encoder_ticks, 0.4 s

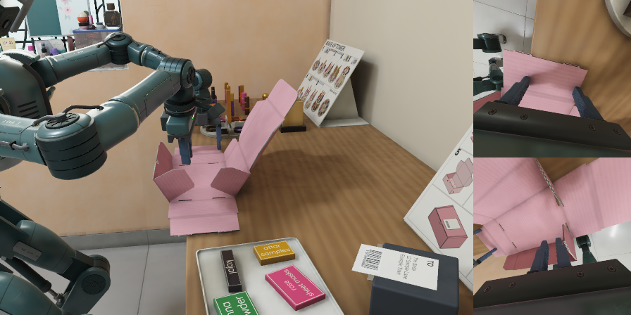R joints 91 46 -80 102 -82 88 74, 471 -155 909, 6 24 -97, -29 -92 -25, 16. L joints 105 27 -119 75 113 -70 -54, 550 157 815, -1 -8 -100, 100 -9 0, 85. Torso joints 266. Base. Camera 395 -1077 1259, 19 91 -36, 98 -22 -3
3089,2571,1143,3203,1119,3044,2885,16,3240,2354,693,2906,3338,1254,1432,85,266,0,0,2048

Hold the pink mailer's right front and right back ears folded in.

3126,2538,1123,3159,1112,3100,3140,43,3222,2351,688,2898,3337,1265,1426,86,266,0,0,2048
